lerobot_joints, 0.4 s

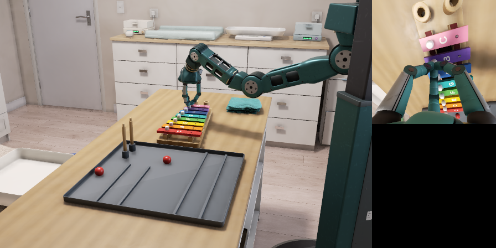R joints -48 60 59 -19 -83 -154, 522 435 862, 2 2 -100, -95 -30 -2, 0, tips 0 -6 153, 6 4 151, -6 4 153. Torso joints 492. Base. Camera -1037 800 1366, 91 -20 -35, -22 -98 0
{"j1.pos": -47.7, "j2.pos": 60.3, "j3.pos": 59.5, "j4.pos": -18.8, "j5.pos": -83.1, "j6.pos": -153.5, "grip.pos": 0, "thumb_x.pos": 0.0, "thumb_y.pos": -6.2, "thumb_z.pos": 152.8, "index_x.pos": 6.3, "index_y.pos": 3.6, "index_z.pos": 150.7, "middle_x.pos": -6.4, "middle_y.pos": 3.7, "middle_z.pos": 153.0, "t1.pos": 491.5, "forward.pos": 0.0, "left.pos": 0.0, "turn_left.pos": 0.0}

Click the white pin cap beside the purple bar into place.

{"j1.pos": -47.7, "j2.pos": 60.2, "j3.pos": 55.6, "j4.pos": -18.8, "j5.pos": -80.9, "j6.pos": -152.6, "grip.pos": 0, "thumb_x.pos": 0.0, "thumb_y.pos": 1.9, "thumb_z.pos": 149.0, "index_x.pos": 0.0, "index_y.pos": 0.5, "index_z.pos": 148.3, "middle_x.pos": 3.9, "middle_y.pos": -2.5, "middle_z.pos": 147.4, "t1.pos": 489.7, "forward.pos": 0.0, "left.pos": 0.0, "turn_left.pos": 0.0}
